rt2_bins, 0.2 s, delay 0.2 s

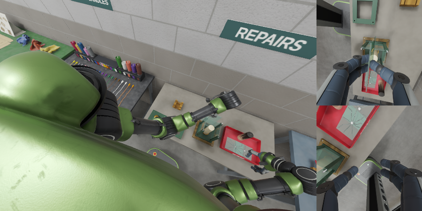R 407 -442 284, 0 0 -100, -67 -75 0, 46, tips 0 -32 146, 12 31 146, -12 31 147. L 539 -113 351, -14 -4 -99, 99 10 -14, 0, tips 0 8 143, 12 -5 146, -12 -5 146. Base. Camera 89 33 1018, 40 26 -88, 54 -84 0

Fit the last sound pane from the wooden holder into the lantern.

0 128 128 128 128 128 128 161 128 128 128 128 128 128 128 128 128 119 115 124 127 129 128 255 128 128 128 128 128 128 128 128 128 128 128 128
